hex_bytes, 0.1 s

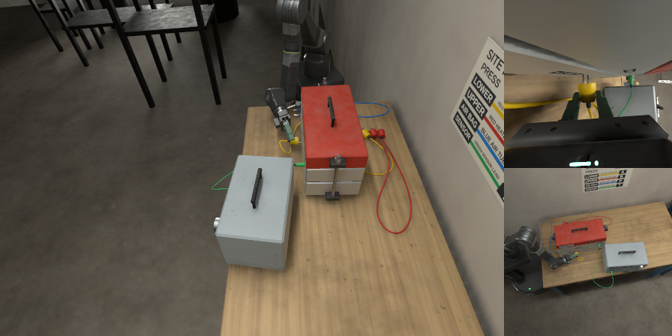R 81 895 977, 27 42 -87, -2 -90 -44, 29. Base. Camera 1800, -8 73 68, 99 10 0

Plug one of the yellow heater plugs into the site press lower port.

81A800808800800800FFF800800800
